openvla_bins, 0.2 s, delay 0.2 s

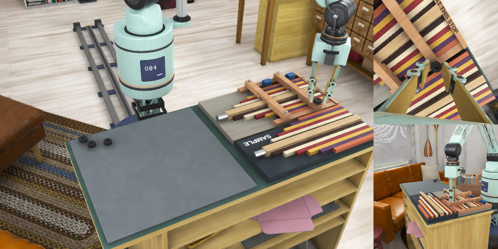R 513 -109 1500, -1 79 61, 95 19 -23, 35. Camera 927, 0 -79 -61

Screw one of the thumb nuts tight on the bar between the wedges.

128 128 128 128 78 89 51
